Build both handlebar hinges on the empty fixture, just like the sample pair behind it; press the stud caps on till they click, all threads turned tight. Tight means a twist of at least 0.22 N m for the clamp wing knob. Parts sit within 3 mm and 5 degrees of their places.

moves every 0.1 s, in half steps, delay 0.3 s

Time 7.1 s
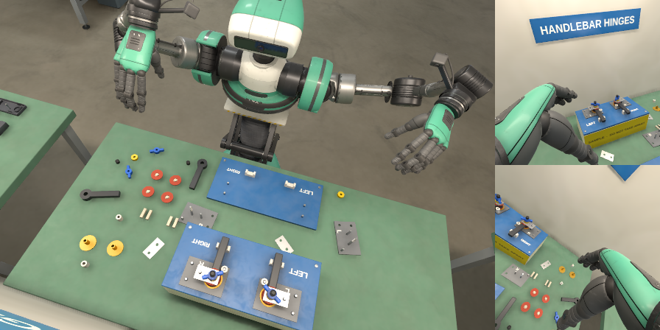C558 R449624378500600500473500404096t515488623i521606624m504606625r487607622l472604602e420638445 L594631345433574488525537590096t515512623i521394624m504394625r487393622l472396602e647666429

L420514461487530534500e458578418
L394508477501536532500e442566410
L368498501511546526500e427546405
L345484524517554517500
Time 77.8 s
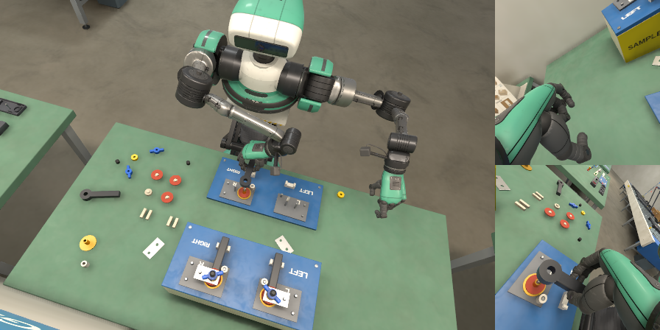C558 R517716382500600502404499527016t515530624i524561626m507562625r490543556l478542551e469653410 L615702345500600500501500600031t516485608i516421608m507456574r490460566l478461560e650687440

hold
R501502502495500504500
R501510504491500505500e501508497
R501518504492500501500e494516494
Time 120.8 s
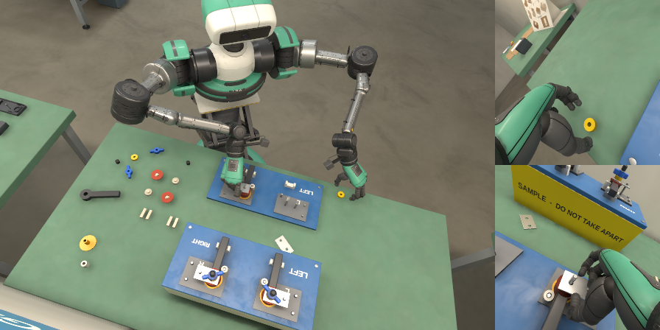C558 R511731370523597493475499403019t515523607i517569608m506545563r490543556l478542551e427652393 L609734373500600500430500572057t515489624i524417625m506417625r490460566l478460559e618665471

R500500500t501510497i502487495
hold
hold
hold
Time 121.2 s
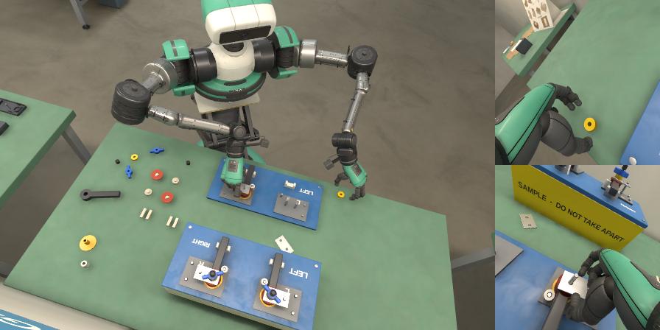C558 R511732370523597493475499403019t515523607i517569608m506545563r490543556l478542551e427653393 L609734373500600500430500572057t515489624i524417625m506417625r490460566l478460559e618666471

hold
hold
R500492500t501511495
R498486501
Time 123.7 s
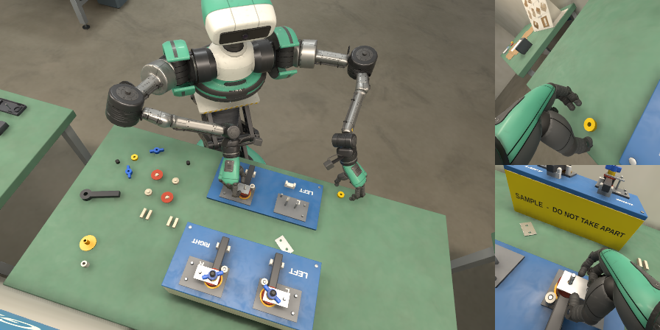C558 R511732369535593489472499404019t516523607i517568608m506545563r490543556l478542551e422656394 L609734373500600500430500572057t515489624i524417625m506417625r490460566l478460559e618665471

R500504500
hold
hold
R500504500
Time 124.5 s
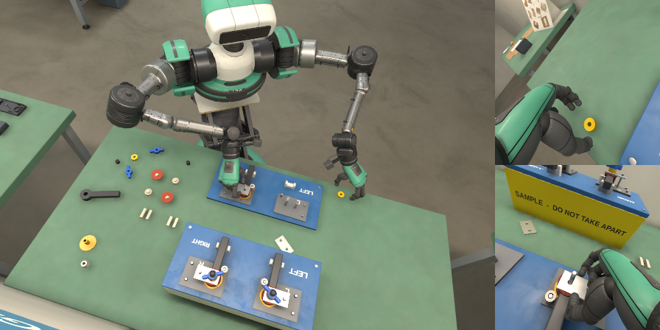C558 R511734369535593489472499404019t517523607i517569608m506545563r490543556l478542551e422657393 L609734373500600500430500572057t515489624i524417625m506417625r490460566l478460559e618665471

R500504500t499500500i500499500 L497532499
Rt500499500i500501500 L496538499t500495500i500505500m500505500
R500500500t500498500i500502500 L496532499t500496500i500505500m500505500
R500496500t500497500i500503500 L498518501t500496500m500505500
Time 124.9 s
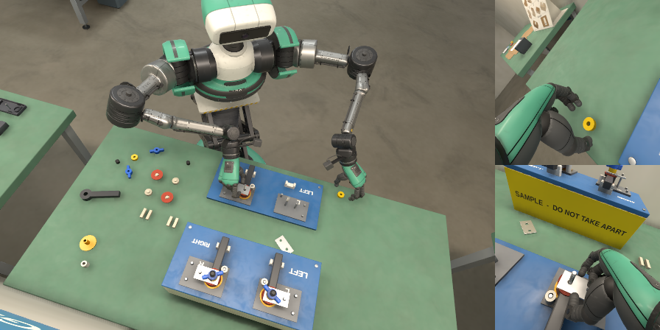C558 R511734369535593489472499404019t517523607i517569608m506545563r490543556l478542551e423657393 L609737373500600500430500571050t515486625i524422625m506421625r490460566l478460559e618667471

R500490500t499497500i499503500 Lt499496500i500504500m500505500
R500474500t499494501i499507500m500499504r500498503l501499503 Lt499496500i500504500m500505500
R494458500t499497500m500498507r500499503 Lt500496500i500504500m500505500
R466448487501506504500i500504499m500498507r500498506l501498506 Lt500495500i500504500m500505500
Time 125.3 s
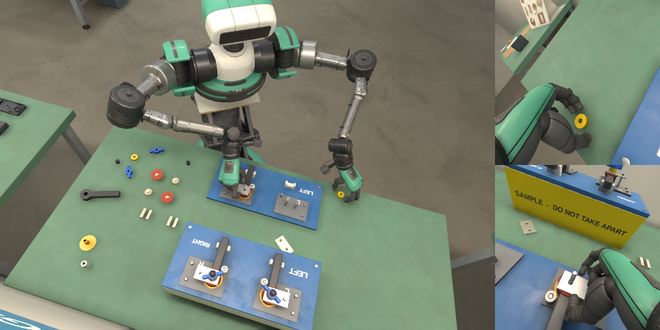C558 R511733369535593489472499404024t517519607i517572608m506545563r490543556l478542551e422656393 L608742373500600500430500572040t515481625i524427625m506427625r490460566l478460559e617668470

R433448473503510508500m500500506r500499505e438480533 Lt500495500i500504500m500505500
R405458462503512508500m500501504r500500504l500500503e418496542 Lt500495500i500504500m500505500
R391470456503512509500m500501503r500500502l500500502e411514547 Lt500495500i500504500m500505500
R386480454503514509500r500500502l500500502e411530549 Lt500495500i500504500m500505500
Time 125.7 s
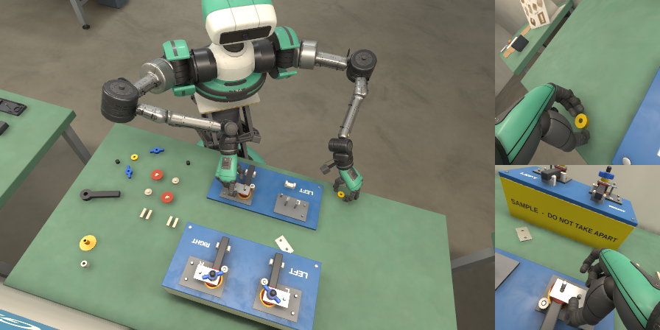C558 R504724367533594488468499405029t516516607i516577607m506543571r490541562l479539557e415653398 L609742373500600500430500572028t515476625i524432625m506433625r490460566l478460559e617668470

R385484452503514509500m500500501e418546549 L500500500t500495500i500504500m500505500
R385484452504514511500 Lt500500499i500502500m501500500
R385484452504514511500r500499501 Lt500495499i499501500m500501499
R386484454505514509500 Lt501490497i499502499m500503498r500500497l501500498
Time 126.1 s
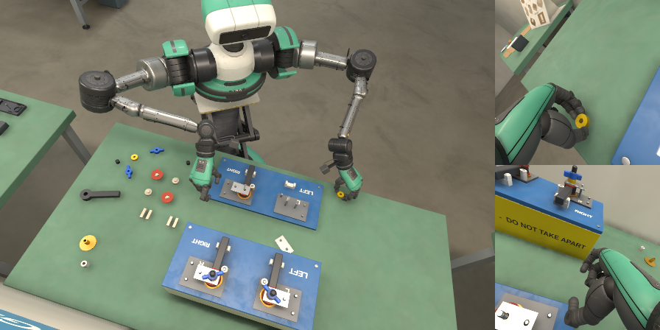C558 R480719357526596488460500409029t516516607i516578607m506543574r490541565l478539559e396659408 L608741373500600500430500572019t515472625i524436625m506438626r490460566l478460559e617668470

R386484454505514509500 Lt501488497i499503499m500505498
R385484452503514509500 Li499505498m500505498r500500497l501500497
R387484451503514509500 Lr500500497
R386482454505514509500 Li499505499l501500498
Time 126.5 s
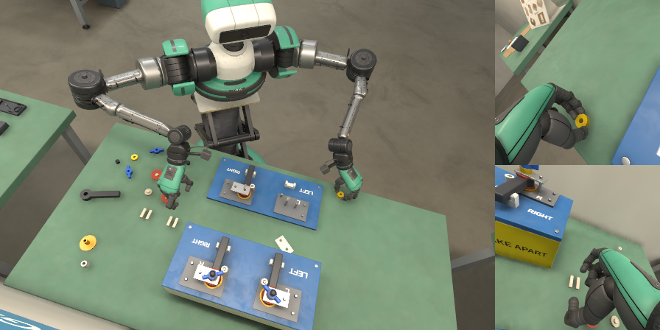C558 R455716348519598490451500413029t516516607i516578607m506543574r490540566l478539559e385667419 L608742373500600500430500572018t515470624i524436625m506438625r490460564l479460558e617668470

R386482454506514511500 Lr500500497l500500498
R385484452505514509500
R387484451505514509500 Lr500499497l500500498
R387482451505514509500
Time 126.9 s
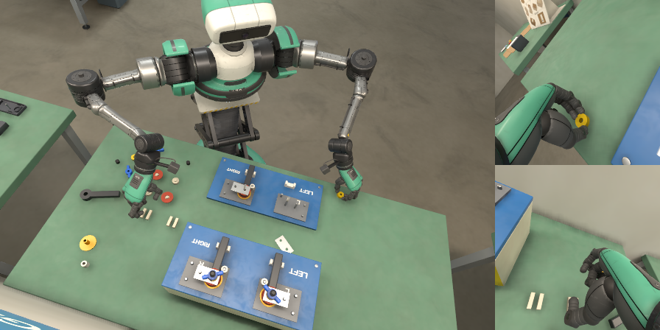C558 R431712338512599492443501418029t516516607i516578607m506543574r490540566l478539559e380672425 L608742373500600500430500572018t515470624i524436625m506438625r490460561l479460555e617668470

R385482452505514509500 Lr500499498l500499498
R385486452505514509500
R389492453505514509500
R404506458503512509500 Lr499499499l500499499
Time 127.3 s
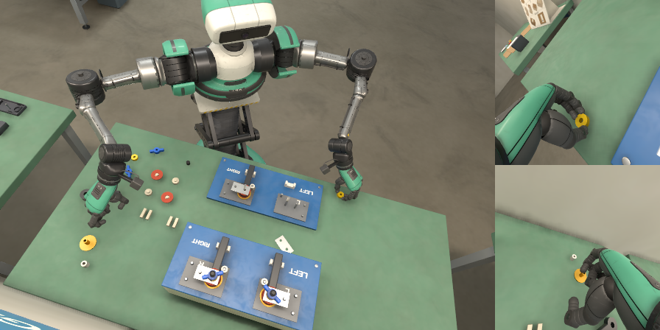C558 R406709329506600496435501424029t516516607i516578607m506543574r490540566l478539559e380672425 L608742373500600500430500572018t515470624i524436625m506438625r490459558l479460553e617668470

R425520468503510508500
R459526481
R487522492 Lr500499499
R501512497
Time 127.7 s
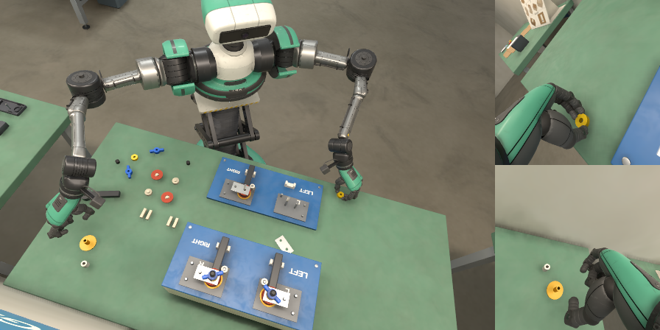C558 R385710321501600501429501430029t516516607i516578607m506543574r490540566l478539559e382671421 L608742373500600500430500572018t515470624i524436625m506438625r490458556l478459551e617668470

R502504499
hold
hold
L500488500
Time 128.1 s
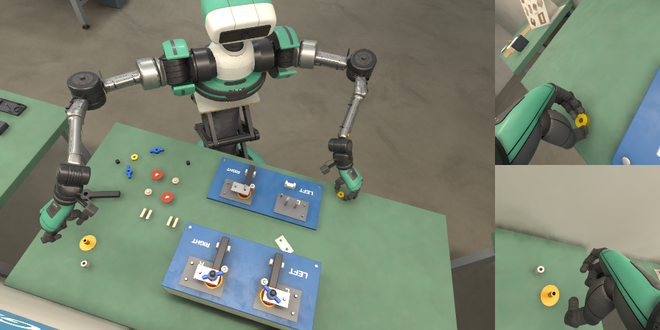C558 R384713320500600500428500430029t516516607i516578607m506543574r490540566l478539559e383671421 L609742373500600500430500572018t515470624i524436625m506438625r490457556l478458551e617668470

L496472499500502500500
L470456498500512500500
L435448498500524500500
L403450497500534500500e493474492
L385456495502538499500
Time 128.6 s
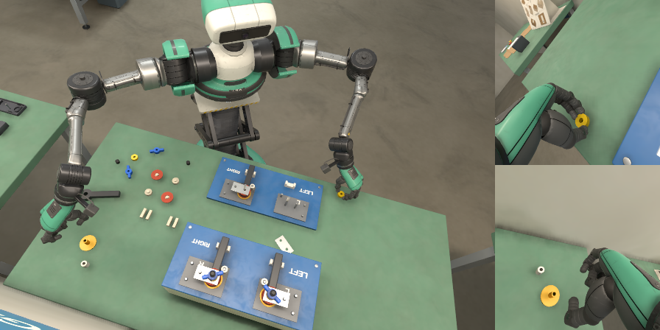C558 R384713320500600500428500430029t516516607i516578607m506543574r490540566l478539559e383671421 L608738373500600500431500572018t515470624i524436625m506438625r490457556l478458551e617666471

L376464493502538499500
L374470492500538500500
L374470492500540500500e476478462
L375470494500540500500e472476457
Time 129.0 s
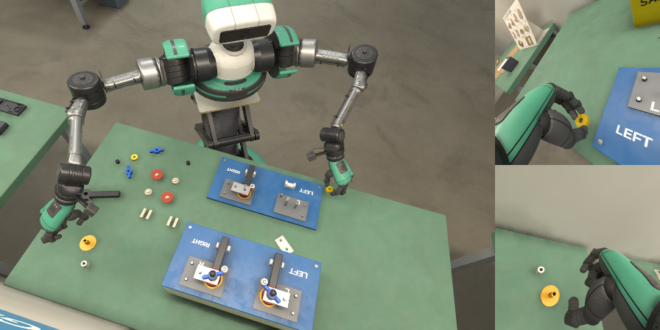C558 R384713320500600500428500430029t516516607i516578607m506543574r490540566l478539559e383671421 L587728373501600500450500587018t515470624i524436625m506438625r490457556l478458551e615662467

L372468493500540500500e466476453
L373470495500538500500e463478452
L375470494500538500500e458484447
L374468492500540500500e454482449
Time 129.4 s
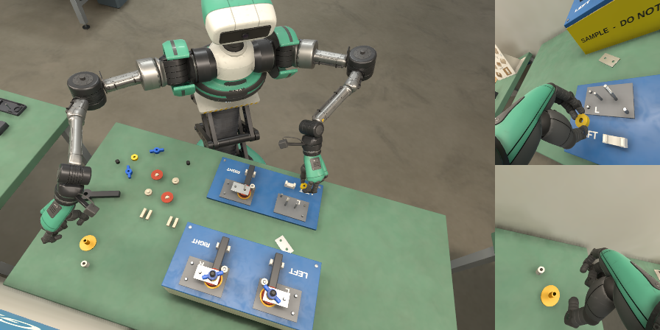C558 R384713320500600500428500430029t516516607i516578607m506543574r490540566l478539559e383671421 L561722371501600500477500597018t515470624i524436625m506438625r490457556l478458551e609657459

L375474494500540500500e449486448
L378478493498538501500t500491498r500499500e446488449
L394496496499532503500
L420510495500526500500
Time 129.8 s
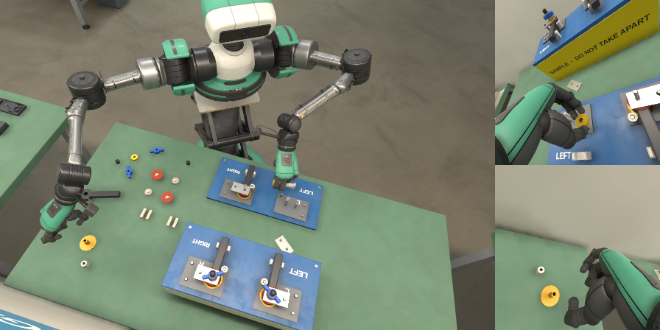C558 R384713320500600500428500430029t516516607i516578607m506543574r490540566l478539559e383671421 L534716370502600500505500600018t515470624i524436625m506438625r490457556l478458551e599653448

L455520499500516500500
L485518499
L500512500
hold
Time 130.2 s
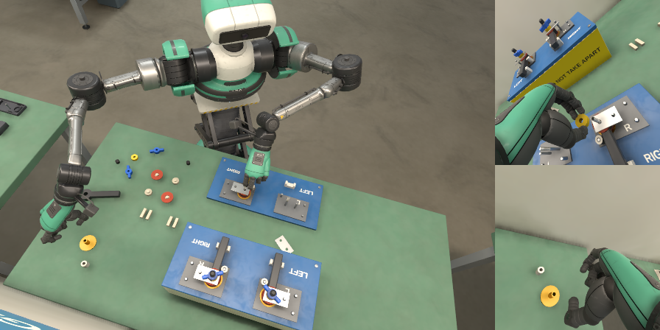C558 R384713320500600500428500430029t516516607i516578607m506543574r490540566l478539559e383671421 L514716370503600500527499596018t515470624i524436625m506438625r490457556l478458551e591654440

hold
hold
L503498501499500503500
L504500501498500507500
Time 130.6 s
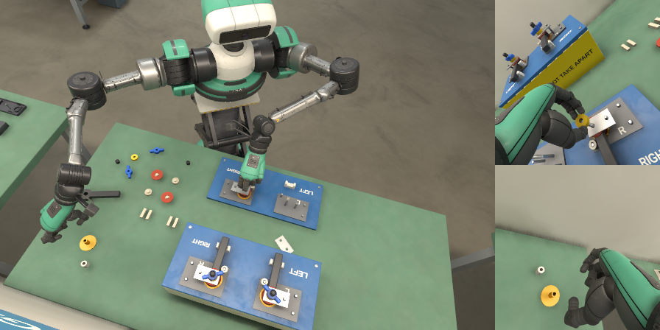C558 R384713320500600500428500430029t516516607i516578607m506543574r490540566l478539559e383671421 L513718370502600499528500596018t515470624i524436625m506438625r490457556l478458551e591655439

L507504502500500511500
L504506501
L503506501
L500506500
L500506500
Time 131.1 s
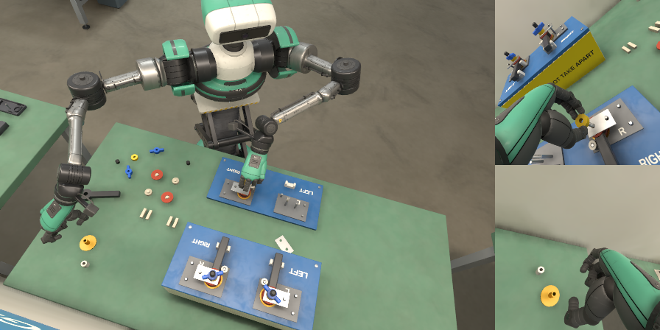C558 R384713320500600500428500430029t516516607i516578607m506543574r490540566l478539559e383671421 L514719370497600499528502596018t515470624i524436625m506438625r490457556l478458551e594657441

L500506500
L500506500
L500508500
L500510500
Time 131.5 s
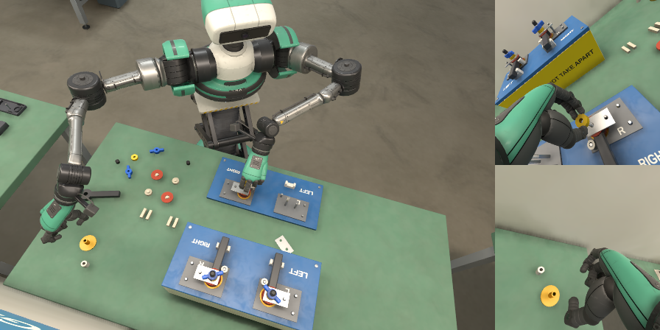C558 R384713320500600500428500430029t516516607i516578607m506543574r490540566l478539559e383671421 L514720369497600499528502596018t515470624i524436625m506438625r490457556l478458551e594658441

L501510502
L501510502
L500510500
L500510500
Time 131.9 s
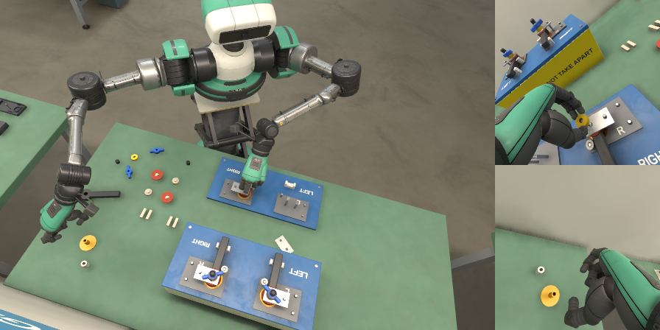C558 R384713320500600500428500430029t516516607i516578607m506543574r490540566l478539559e383671421 L514722369497600499528502596018t515470624i524436625m506438625r490457556l478458551e594658440

L500510500t502491498i500505498e497498499
L501510502
L500508500
L501512502
